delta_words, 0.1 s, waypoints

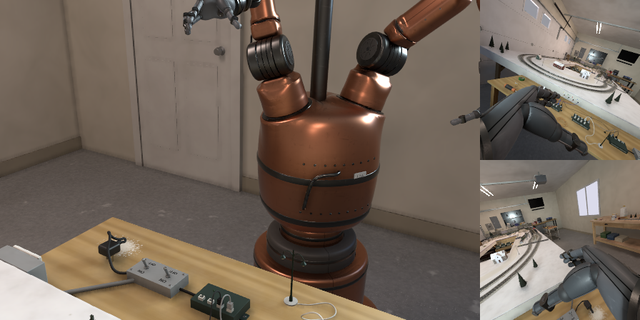R -53 78 980, 14 45 -88, -98 -8 -19, 81, tips 13 -10 103, 18 89 104, 3 90 105, -11 90 102. L 481 279 919, -90 35 -26, -27 3 96, 81, tips 13 10 103, 18 -89 104, 3 -89 105, -11 -90 102. Camera 1358, 0 36 93, 100 0 0

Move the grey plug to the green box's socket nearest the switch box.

Ri498500500m500484499r500491501 L right 0
